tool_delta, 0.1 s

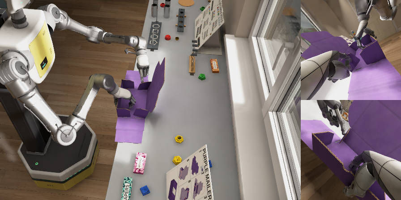R -131 1254 1095, -9 100 -1, 99 9 14, 60, tips 12 12 134, 25 88 135, 6 88 135, -11 83 132. L -23 1239 1292, 9 93 -36, -23 37 90, 0, tips 27 -85 102, 31 -117 132, 5 -43 70, -10 -40 64. Base. Camera 2056, 1 74 67, 100 -2 0

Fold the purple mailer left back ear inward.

R500498505502500500499t500500500i500499501m500499501r500500500 L501480505492495485500t500500500i500498499m500500499r500500500 B500500500
